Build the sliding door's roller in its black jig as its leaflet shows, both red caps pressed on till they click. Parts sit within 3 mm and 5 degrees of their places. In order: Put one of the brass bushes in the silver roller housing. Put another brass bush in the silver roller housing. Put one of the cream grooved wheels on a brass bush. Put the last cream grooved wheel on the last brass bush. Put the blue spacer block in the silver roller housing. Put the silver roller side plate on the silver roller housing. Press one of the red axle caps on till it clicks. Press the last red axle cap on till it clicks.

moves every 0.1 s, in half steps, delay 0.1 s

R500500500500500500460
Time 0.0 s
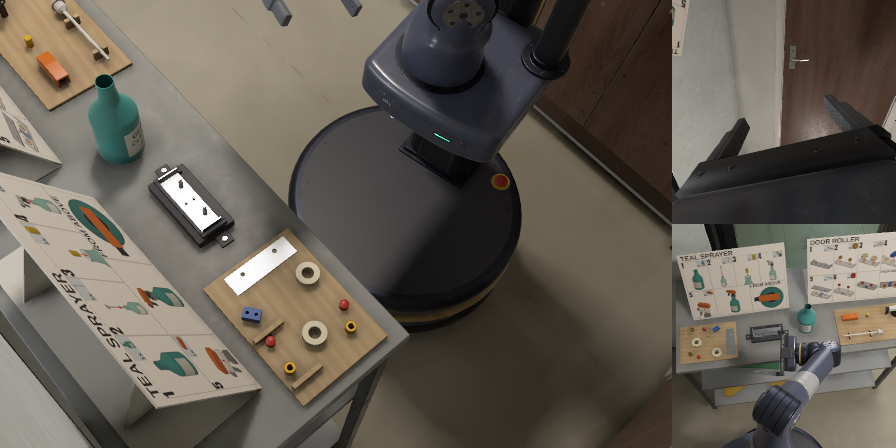C562 R511700434551511415579533552110e548641484

R500516493499498504460
R498540482500496510460
R496560461501494523460
R493570439504490537460
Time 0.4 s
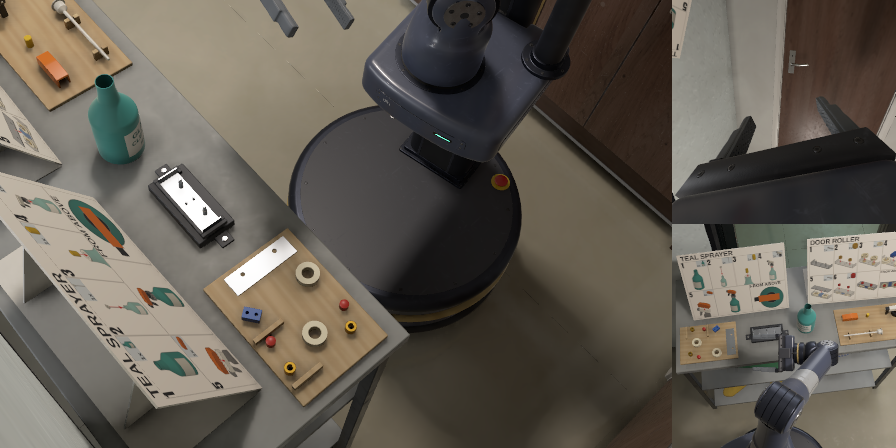C562 R510705431552513416576538553085e546642483

R493570422507488546460
R491568414511488551460
R492564409515490556467
R492556412517492556500
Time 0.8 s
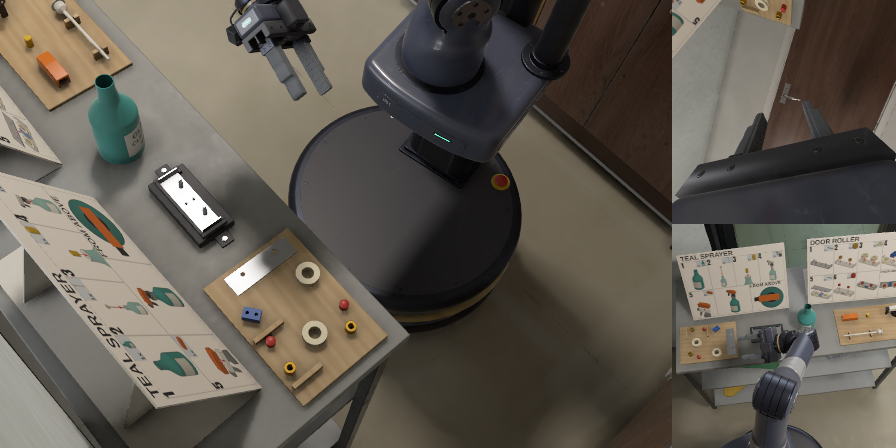C562 R509721414552536422554557562049e541643477

R492552412523494555500
R491550414526498554500
R491550414529500554500
R492546419531504550500
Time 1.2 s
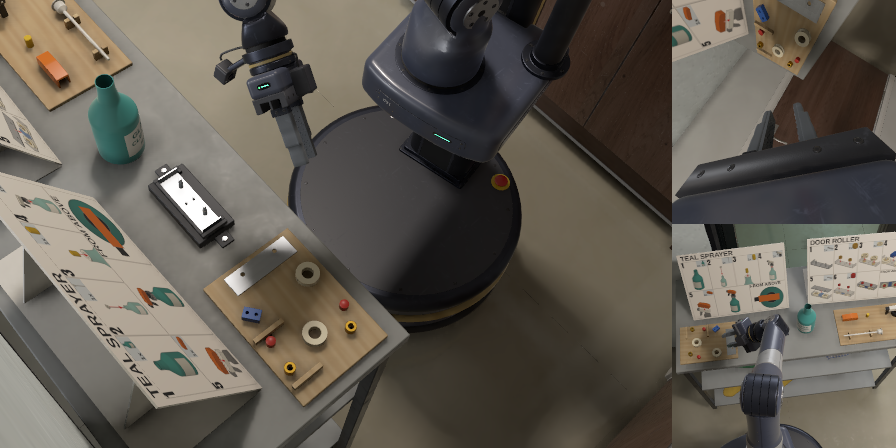C562 R507733395534567434526561575030e545643470

R493542422530506548500
R494534431528508541500
R494528442525508534500
R495526448521508529500
